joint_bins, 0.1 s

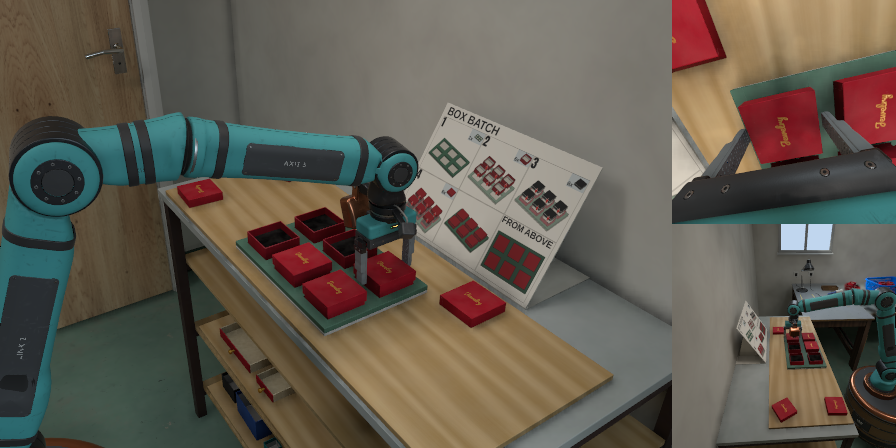R joints -3 15 90 0 75 -101, 804 37 60, 0 0 -100, -97 -24 0, 100. Camera 348 -932 780, 30 81 -50, 94 -34 0

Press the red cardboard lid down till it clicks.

128 128 126 128 130 128 232
